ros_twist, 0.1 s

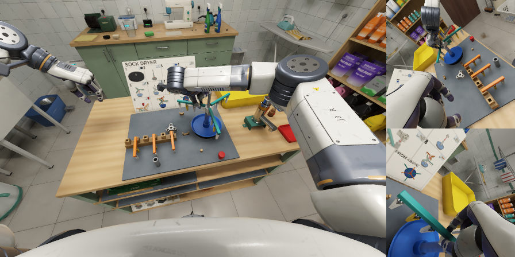R 608 -55 185, -5 -34 -94, 93 -35 8, 6, tips 15 32 124, 16 60 126, 6 45 63, -10 43 56, -22 42 51. L 536 363 282, 1 0 -100, -17 99 0, 14, tips 15 -26 124, 15 -68 126, 6 -43 74, -10 -40 66, -21 -39 59. Camera 126 -3 596, 63 -2 -78, -4 -100 0

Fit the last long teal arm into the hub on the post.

right_twist: {linear: {x: 0.000, y: 0.000, z: 0.000}, angular: {x: 0.00, y: 0.00, z: 0.00}}
right_gripper: {position: 0.016}
right_thumb: {thumb_x: 0.000, thumb_y: 0.026, thumb_z: -0.001}
right_index: {index_x: -0.001, index_y: -0.014, index_z: -0.003}
right_middle: {middle_x: 0.000, middle_y: 0.000, middle_z: 0.000}
right_ring: {ring_x: 0.000, ring_y: 0.000, ring_z: 0.000}
right_little: {little_x: -0.001, little_y: -0.010, little_z: 0.001}
left_twist: {linear: {x: 0.000, y: 0.000, z: 0.000}, angular: {x: 0.00, y: 0.00, z: 0.00}}
left_gripper: {position: 0.014}
left_thumb: {thumb_x: 0.000, thumb_y: 0.000, thumb_z: 0.000}
left_index: {index_x: 0.000, index_y: 0.000, index_z: 0.000}
left_middle: {middle_x: 0.000, middle_y: 0.000, middle_z: 0.000}
left_ring: {ring_x: 0.000, ring_y: 0.000, ring_z: 0.000}
left_little: {little_x: 0.000, little_y: 0.000, little_z: 0.000}
